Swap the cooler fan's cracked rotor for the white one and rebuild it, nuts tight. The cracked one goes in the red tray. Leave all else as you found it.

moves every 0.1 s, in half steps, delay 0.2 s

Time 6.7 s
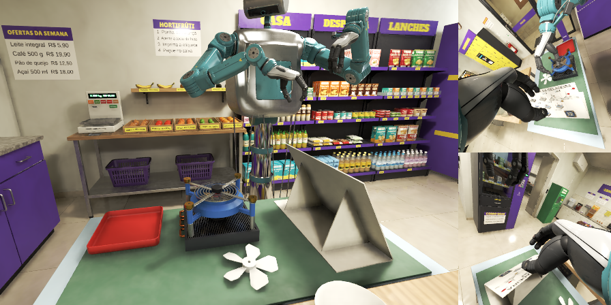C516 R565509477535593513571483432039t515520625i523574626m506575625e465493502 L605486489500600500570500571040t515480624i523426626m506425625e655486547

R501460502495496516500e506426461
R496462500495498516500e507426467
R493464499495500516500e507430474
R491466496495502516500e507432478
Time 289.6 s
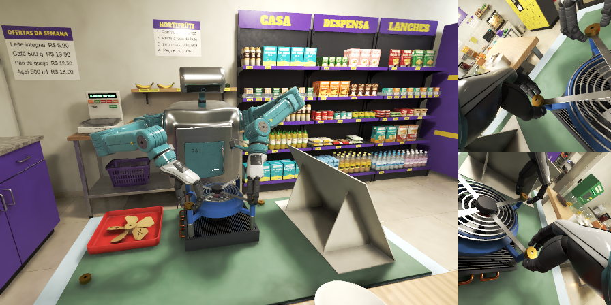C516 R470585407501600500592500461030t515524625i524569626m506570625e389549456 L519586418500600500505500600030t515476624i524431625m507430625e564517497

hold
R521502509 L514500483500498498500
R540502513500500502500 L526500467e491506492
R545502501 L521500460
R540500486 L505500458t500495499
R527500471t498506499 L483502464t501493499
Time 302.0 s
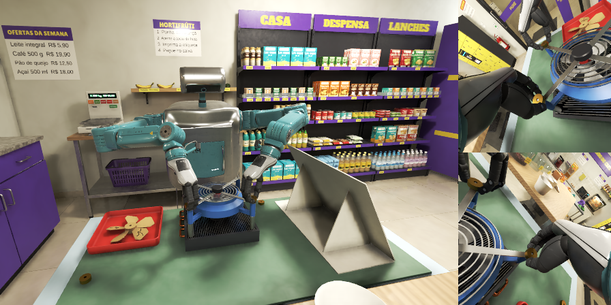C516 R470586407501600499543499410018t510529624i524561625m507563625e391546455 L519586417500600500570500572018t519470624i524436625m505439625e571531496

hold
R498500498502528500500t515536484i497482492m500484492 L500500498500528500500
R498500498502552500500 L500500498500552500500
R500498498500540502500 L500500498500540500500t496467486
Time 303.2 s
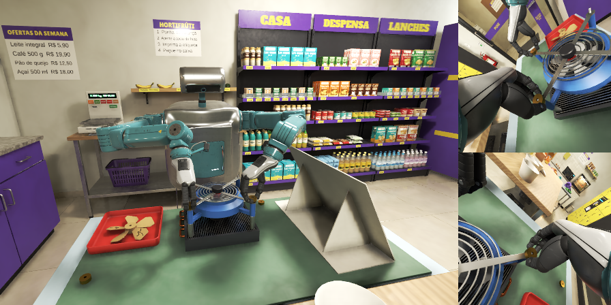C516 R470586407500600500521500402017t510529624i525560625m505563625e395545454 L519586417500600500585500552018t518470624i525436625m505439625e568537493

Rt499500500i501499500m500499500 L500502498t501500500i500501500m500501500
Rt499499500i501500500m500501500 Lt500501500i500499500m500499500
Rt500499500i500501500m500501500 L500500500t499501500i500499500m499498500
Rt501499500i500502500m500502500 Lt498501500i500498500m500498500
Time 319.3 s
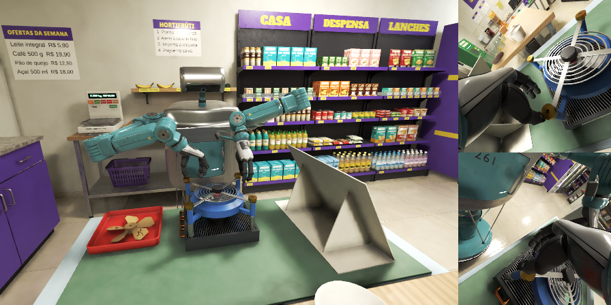C516 R468585463499600500586500551037t527517625i524569626m506569625e381556459 L513585458500600500465500594034t505480624i524430625m507431625e572517502

R482502459t486500500 L462500516t516495501
R465502474t490494501e476494509 L474500533t514504502
R460502495t494489502 L499502541t508509502
R466502515t499488502 L521504535t503512503
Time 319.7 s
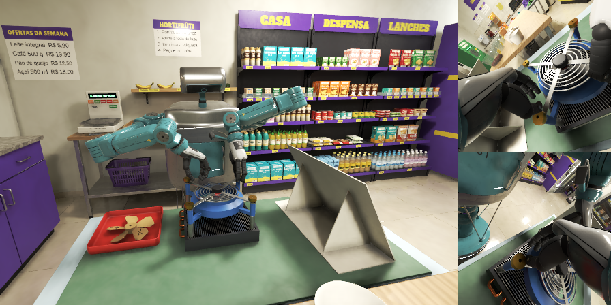C516 R466585455500600500586500551021t511533622i524569626m506569625e381555459 L507585460500600500465500594017t519463621i524430625m507431625e567515499

R481502533t504490501 L535504518t498513503
R498502536t507495501 L539504498t495511502
R520500531t507500500 L535504479t489504501
R533500519t506504500 L522504464t488496500
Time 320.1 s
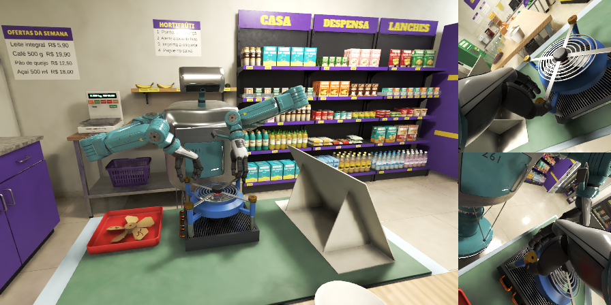C516 R461585461500600499586500551038t510515624i524569626m506569625e375555461 L512585464499600500465500594037t528483625i524430625m507431625e572515503

R539500500t504508500 L501502459t490488499
R537500479t500511499 L481500463t495480498
R523502462t495511499 L466500478t504478498
R504502454t488509499 L458500495t512479499e464486478
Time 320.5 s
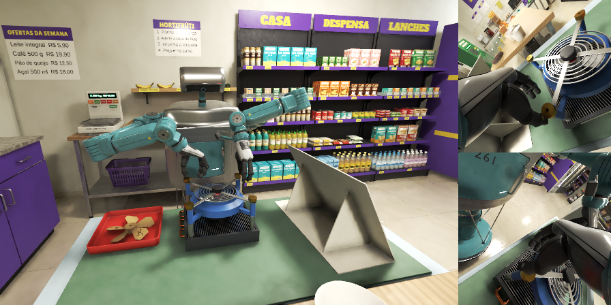C516 R468585463499600500586500551036t527517625i524569626m506569625e381556459 L513585459500600501465499594042t503488624i524430625m507431625e572517503

R482502459t488500500 L462502516t516488499e471488483
R464502476t491494501 L471500531t517496501e483490492
R458502497t495491502 L495504540t513507503
R466502515t499489502 L519504535t507513504
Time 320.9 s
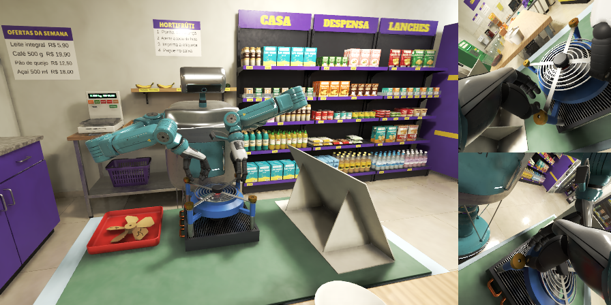C516 R466585455500600500586500551022t512531622i524569626m506569625e381556459 L507585460500600500465500594013t516458619i524430625m507431625e567515500

R481502531t504492502 L535504520t501517505
R498500538t506496501 L538506504t496520505
R520498533t506500500 L535506489t488522506
R535500520t505503500e523494489 L525508477t481522505
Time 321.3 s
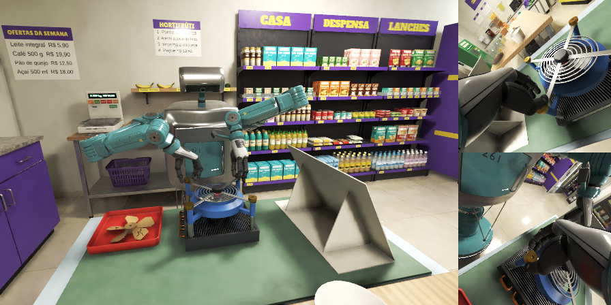C516 R461586460500600500586500551037t511517625i524569626m506569625e375556461 L511584463499600499465501594017t536463620i524430625m507431625e572515503

R541500501t503506499 L508510473t476519504
R538498484t499510499 L492512478t473513502
R526500467t494511499 L479512493t474508501
R509500457t491510499 L474512509t476504500
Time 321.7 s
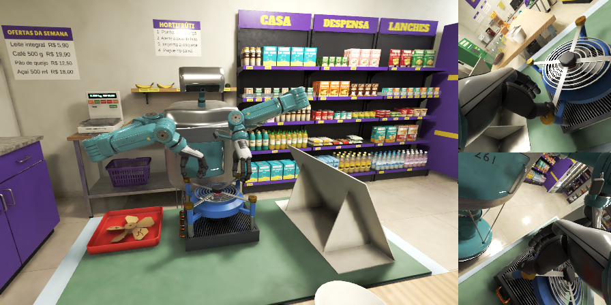C516 R467586463499600500586500550039t526515625i524569626m506569625e381555459 L511584457499600499464500593036t529482624i524430625m507431625e571516502

R493500458t485510499 L478512526t479503499
R479500465t480506500 L492510535t483504499e490492498
R472500480t476501501 L511506535t486502498
R472500490t473494502 L520504529t491498498
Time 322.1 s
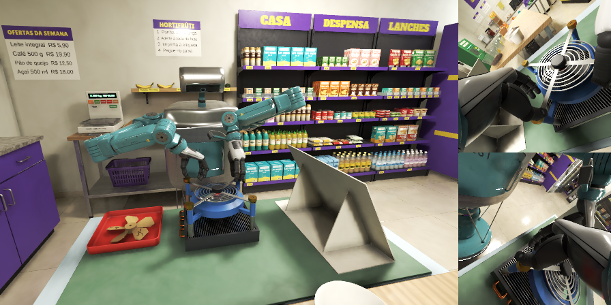C516 R465586458500600501587500550023t536531621i524569626m506569625e380556460 L506585461499600500464500593037t511483625i524430625m507431625e567515499

R479500485t473492501 L512502521t501495499
R487500485t475497499 L501502515t510494501
Rt481501497 Lt511495501m500499500
Rt502500501 L497500503t509496501
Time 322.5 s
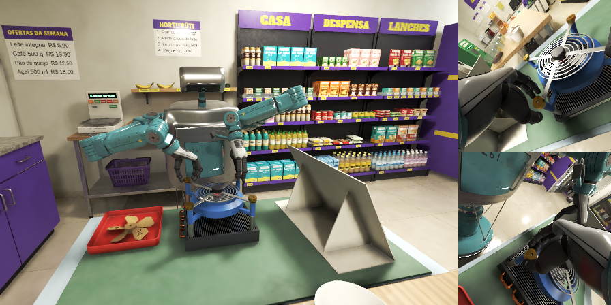C516 R460586456500600500586500550030t508523623i524569626m506569625e375556461 L509586466500600500465500594033t506479624i524430625m507431625e569515501

Rt511501502 Lt504498500
Rt513501502
hold
hold
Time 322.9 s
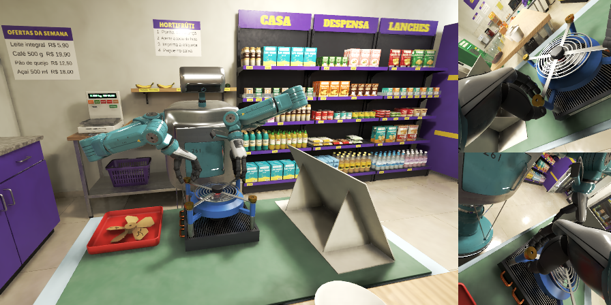C516 R460586456500600500586500551030t512524624i524569626m506569625e375556462 L509585467500600500465500594030t515476624i524430625m507431625e569515501

R504500519
R510500539
R520500539
R533500528
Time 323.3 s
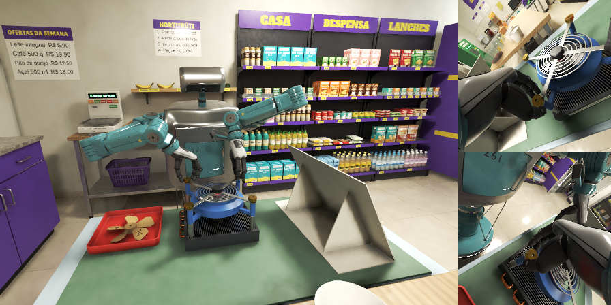C516 R460586460500600499586500551033t514520625i524569626m506569625e375556462 L508586466500600500465500594030t515475624i524430625m507431625e569515501

R540500505t500507499
R538500486t498508499
R525500469t494507499e525492489
R507500457t491503499
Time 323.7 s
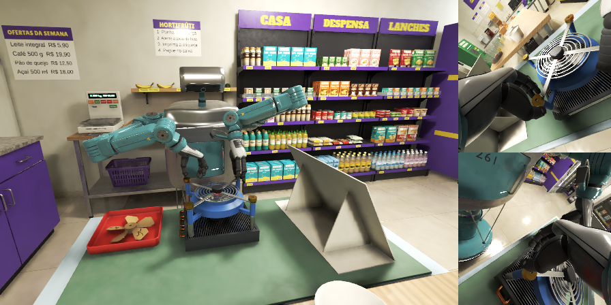C516 R467586463500600500586500550029t523525624i524569626m506569625e381556459 L508585467500600500465500594030t515475624i524430625m507431625e569515501

R486502460t491498500
R469502471t493493501
R461504492t496490502
R461504508t500488502
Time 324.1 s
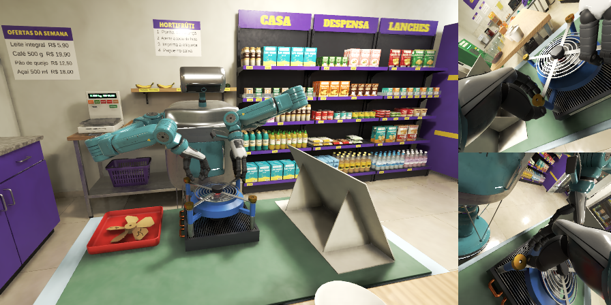C516 R466585456500600500586500551020t511534622i524569626m506569625e381555459 L509586467500600500465500594030t515475624i524430625m507431625e569515501

R467502509t504490502
R477500501t508494501
Rt505499501
Rt503502500
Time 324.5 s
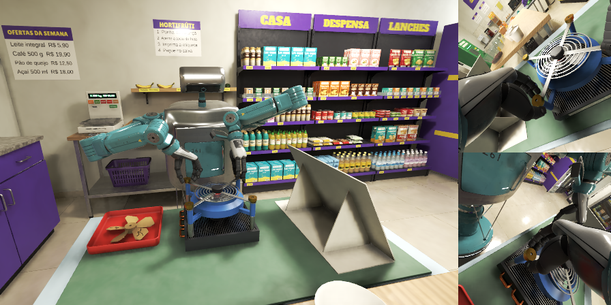C516 R460586457500600500586500551032t512521625i524569626m506569625e375556462 L508585467500600500465500594030t515475624i524430625m507431625e569515501

Rt501503500
Rt501503500
hold
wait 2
Rt500504500i500496500m500497500 Lt500498500i499503500m500503500
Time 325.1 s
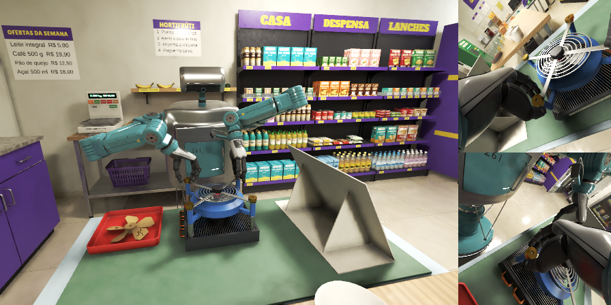C516 R459586456500600500586500551029t515524625i524569626m506569625e375556462 L509586467500600500465500594030t515475624i524430625m507431625e569515501

Rt500506500i500494500m500495500 Lt500496500i499506500m500505500
R500500500502500500500t500506500i500493500m500495500 Lt500496500m500505500
Rt500501500i500498500m500499500 Lt500496500i500506500m500501500
Rt501514495i498493497m500494497 Lt501500500i500501499m500501499
Rt503527490i497487495m500488495 Lt501487497i499507498m499508497
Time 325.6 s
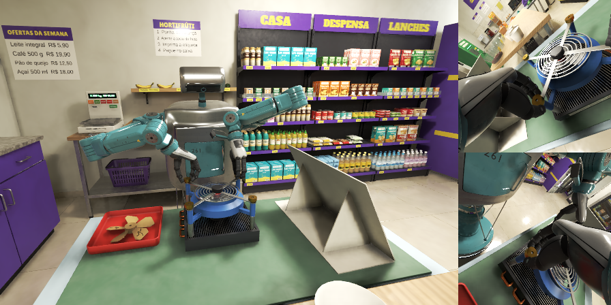C516 R460585456500600501586500551022t515527625i525565626m506566626e375556462 L509585466500600500465500594023t515472624i524435626m507434626e569515501

Rt504536484i497482493m499484492 Lt502477492i498512496m499513495
R500500500500504500500t503534485 L500500502500504498500t502476491i498513496
R500500500500528500500t503534485i497481493m500484493 L500500500500528498500t502476491i498513496m500512495
R500498500498552500500 L500500500500552500500t502477492
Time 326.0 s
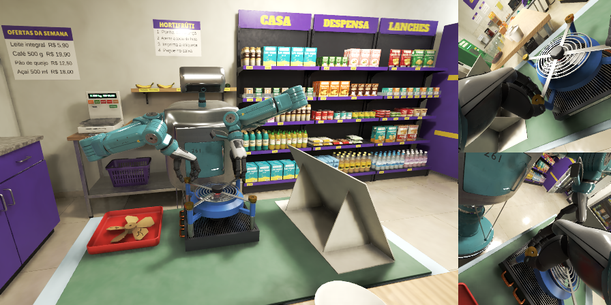C516 R459586456500600501587500550018t516531624i524564625m505564624e375556462 L508586467500600500466500594019t515470624i524436625m506435625e569515501

R500498500498564500500 L502500500500564502500e557516547
R500500500500566500500 L500500500500566500500
R500500498500566500500 L500500500500566500500t502475490i498514495m499513495
R500498498500560500500 L500500500500562502500t503471489i498516495m499515494
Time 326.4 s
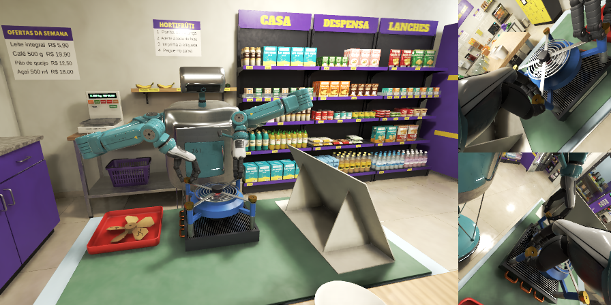C516 R459586456500600500600500509018t514531624i524563625m507565625e368554466 L509586467501600500508500600019t515470624i523436625m506436625e579518509

R500498498500538500500e491486504 L500500500500538502500t503471488
L500500500500514500500t503470487i498516494
hold
R500498498500500500500
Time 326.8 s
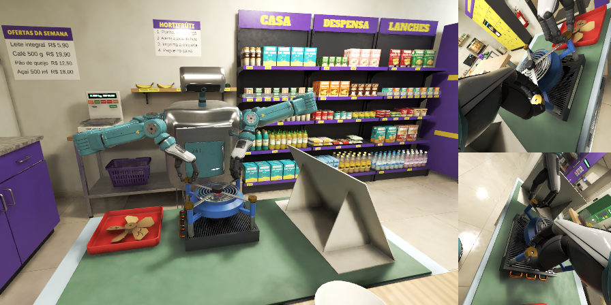C516 R459586457500600500598500480018t514530624i524563625m507564625e365552467 L509586467500600500537500593018t515470624i524437625m505436625e585521515

hold
Rt506534485
Rt505527490i498486496m499488495 Lt502477492i497512496m500511496
R500500498t501509498i499495499m500496499 Lt501492498i499504499m500504499
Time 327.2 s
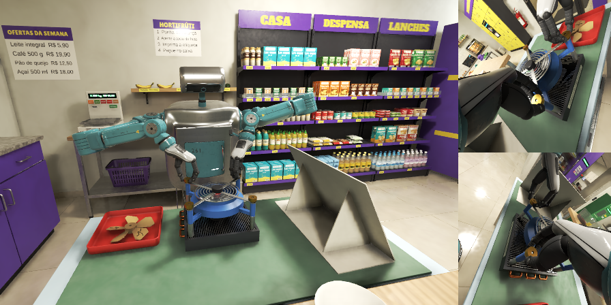C516 R459586457500600500598500480018t514530624i524563625m507564625e365552467 L509586467500600500537500593018t515470624i525437625m505436625e585521515

Rt499500500i500501500m500501500 L500502500t500501500i500499500m500499500
Rt499499500m500501500 L500502500t500501500
R502500500500498500500t500499500i499502500m500502500 L501500496500498500500t500501500i500498500m500498500
R515500514500486500500t500499500i499502500m500502500 L510500482500486500500t500501500i500498500m500498500
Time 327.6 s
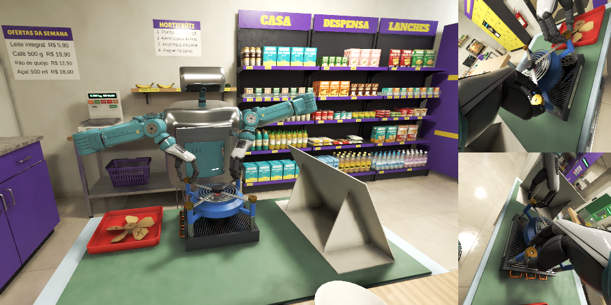C516 R459586456500600500598500480022t514528625i524565626m507566625e365552467 L509586467500600500537500593022t515472624i525436625m505434625e585521515

R532500523502474500500t500496500i500504500m500504500 L518500465500474500500t500503500i500496500m500496500
R540500521502468500500t501498499 L516500456500468500500t500501499m500498500e480490479
R541500509500466500500m500501500 L505500456500466500500
R532500493500466498500t501507498 L489498465498466500500t501493499
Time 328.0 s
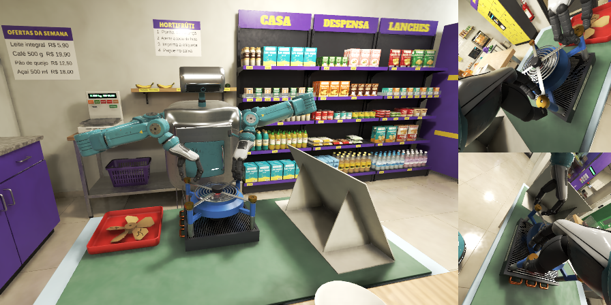C516 R465586460499600500600501495036t515518625i524569626m507570625e371553464 L511586461500600501522499598035t514482625i525432625m505431625e583521512

R523500480500466498500t498508498 L476498477498466500500t504491499
R506500471498466500500t494507499 L470500496500466500500t506493499
R493500468498466500500t490504499 L469500510500466502500t511494499
R474504476500466500500t490498501 L478500526500466500500t510501501
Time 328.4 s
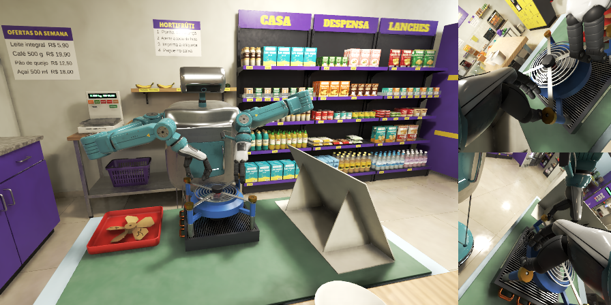C516 R470585458500600500598500519025t521529623i524569626m507569625e378554460 L509586456500600500498500600025t508471622i525431625m505431625e575518505

R463504490500466500500t494494501 L492502535500466500500t506505501
R461502508500466500500t498492502 L512502537500468500500t502507502e482482496
R465502519500470500500t501492502 L524500532500470500500t499507502e493482505
R474500515500482500500t504495502 L517500526500480498500t496507501e498492502
